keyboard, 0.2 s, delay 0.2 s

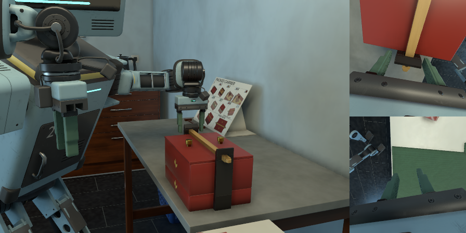R -196 188 582, 1 100 0, 59 -1 -81, 41. L 60 309 1169, 0 100 0, -96 0 -28, 70. Base. Camera 479, 0 22 98, 100 -1 0

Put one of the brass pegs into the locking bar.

L> a5 r4 w14
